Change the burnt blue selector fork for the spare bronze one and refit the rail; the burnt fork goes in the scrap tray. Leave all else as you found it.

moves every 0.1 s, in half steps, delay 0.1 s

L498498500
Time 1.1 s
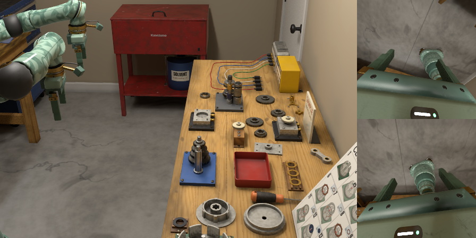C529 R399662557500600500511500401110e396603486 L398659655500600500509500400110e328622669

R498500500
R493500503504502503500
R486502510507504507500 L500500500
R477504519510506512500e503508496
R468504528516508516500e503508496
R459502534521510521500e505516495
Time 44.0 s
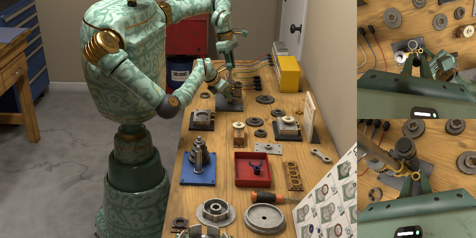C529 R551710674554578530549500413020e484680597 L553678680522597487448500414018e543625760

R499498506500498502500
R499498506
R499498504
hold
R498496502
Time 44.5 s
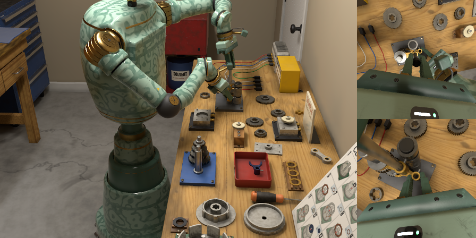C529 R552710675553579530550500413020e485680598 L553678680522597487448500414018e543625760

hold
R500496502
hold
R500498502
R499498504
R499498508
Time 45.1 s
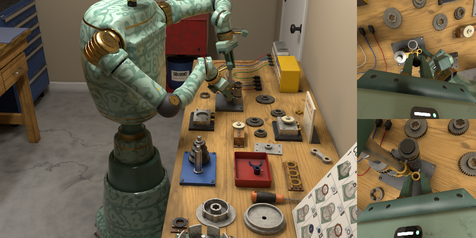C529 R552710676553579530550500413020e485680599 L553678680522597487448500414018e543625760

R498500512
R498500512
R499500510
R501500510
R500498512
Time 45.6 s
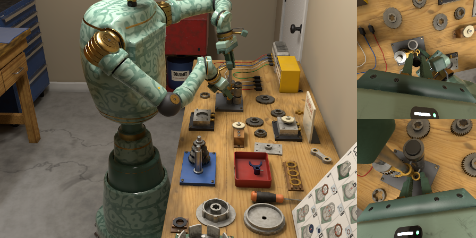C529 R552710678553579530550500413020e486680601 L553678680522597487448500414018e543625760

R500498512
R500500512
R501500510
hold
R497498504
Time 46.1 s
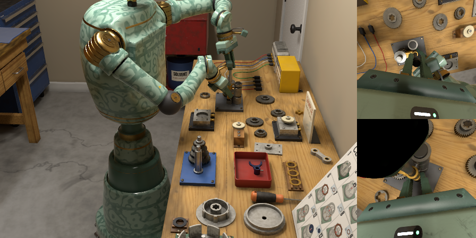C529 R552710681553579531550500413020e486679604 L553678680522597487448500414018e543625760

hold
hold
R500500502500500500510
R500500502502500500508
hold
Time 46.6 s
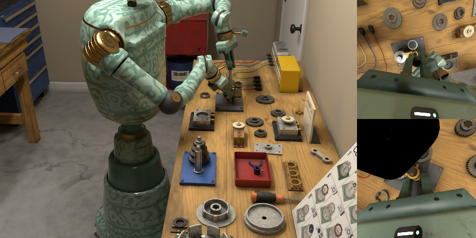C529 R552710682553579530550500413030e486679604 L553678680522597487448500414018e543625760

R498500500500500500500
R495496495
R485490490
R478484485e497500477
R472480482
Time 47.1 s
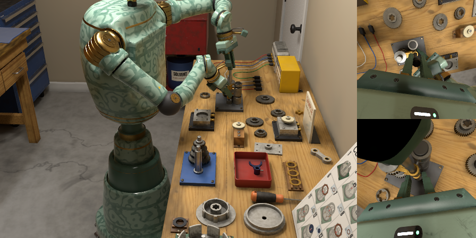C529 R550709681553579531550501413028e486680603 L553678680522597487448500414018e543625760

R467478479
R459474474
R459476474
R469482479
R482488487
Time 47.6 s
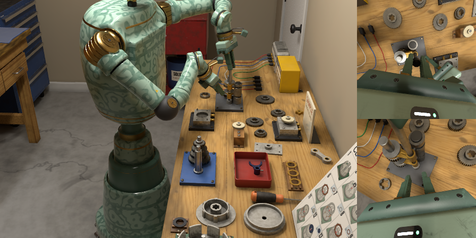C529 R541703675553579531550500413028e483681596 L553678680522597487448500414018e543625760

hold
hold
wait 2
L498500500
L498504500
L500508500
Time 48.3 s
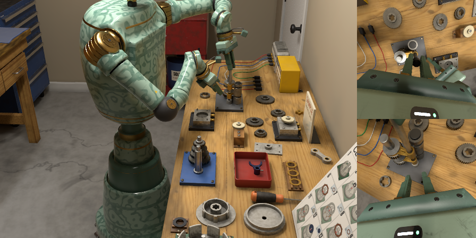C529 R539702673553579531550500413028e483681594 L553678680522597487448500414018e543625760

L500510500
L498510502
L498508502
L498508500
L500510500
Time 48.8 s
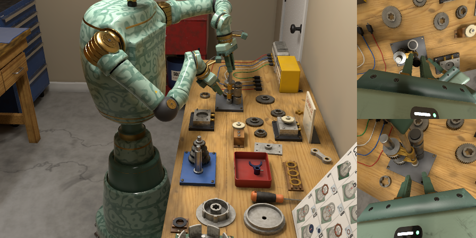C529 R539702674553579531550500413028e483681594 L553681680522597487448500414018e543627760

L500510500
L500510500
L498510500
L498510500
L498508500
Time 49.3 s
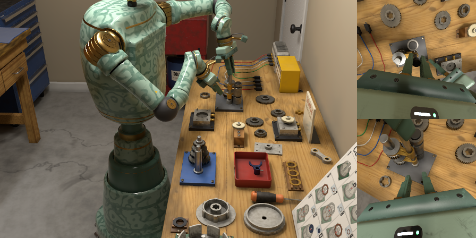C529 R539702674553579531550500413028e483681594 L553684680522597487448500414018e543629760

L498508500
L498508500
L500510500
L500510500
L498510502
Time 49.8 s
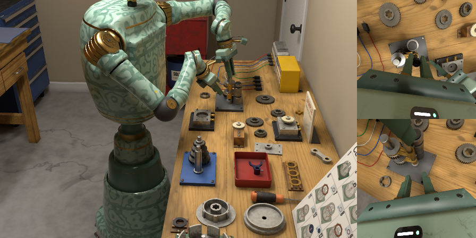C529 R539702674553579531550500413028e483681594 L553687680522597487448500414018e543630760

L498508502
L498508500
L500510500
L500510500
L498510500
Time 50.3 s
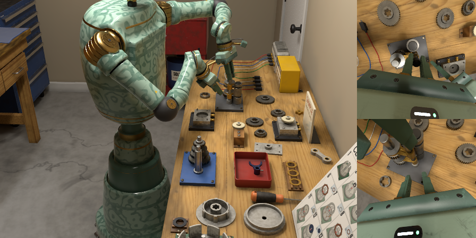C529 R539702674553579531550500413028e483681594 L553690680522597487448500414018e543632760

L498510500
L498510500
L500508500
L500508500
L498506500
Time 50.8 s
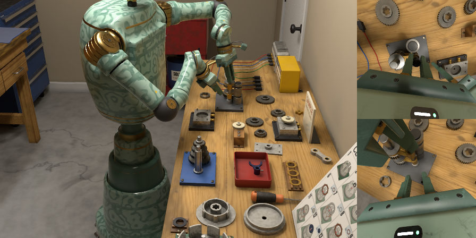C529 R539702674553579531550500413028e483681594 L553693680522597487448500414018e543633760

L498504502
hold
hold
L498504500500500500500
hold
hold
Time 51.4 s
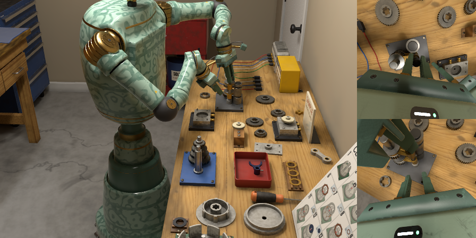C529 R539702674553579531550500413028e483681594 L553693680523597487448500414018e543634760

L500498500
hold
hold
hold
R497490490500500500515 L498498500500500500522
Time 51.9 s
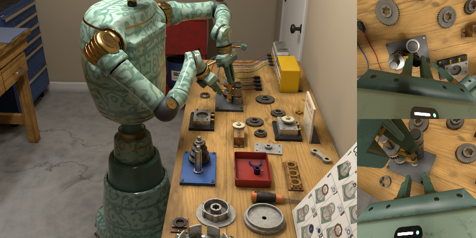C529 R539702674553579531550500413028e483681594 L553693680522597487448500414018e543634760

R497482479500500500532 L500498500500500500530
R498478471 L498488500
R496476469500500500518 L500472500500500500522
R496474469 L503448507
R496474469500500500518 L508430513500500500529
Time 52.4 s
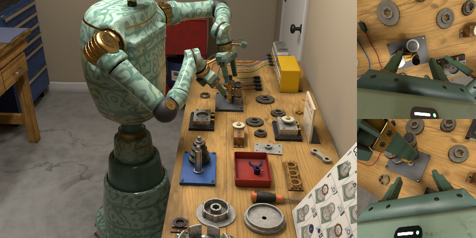C529 R539697667553579531550501413078e483680590 L553689680522597487448500414070e543632760

R496474469 L517424523
R496474469500500500513 L526430530500500500512
R498476471 L524448528
R499480478 L515466520
R498488486 L507482509
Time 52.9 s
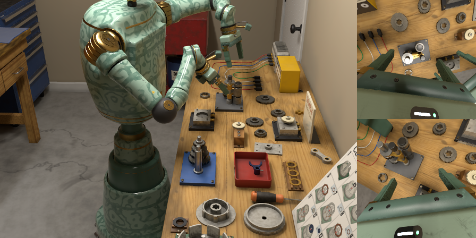C529 R538691660553579531550501413109e482677583 L558673687522596486448500414110e539624766

hold
hold
hold
hold
hold
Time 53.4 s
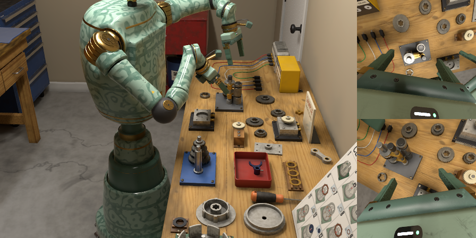C529 R538690658553579531550501413109e482676581 L558671687522597486448500414110e539624767

hold
hold
hold
hold
hold
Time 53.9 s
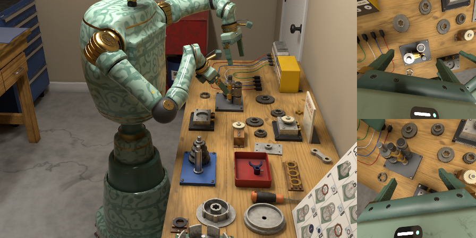C529 R538690658553579531550501413109e482676581 L558671687522597486448500414110e539624767

done
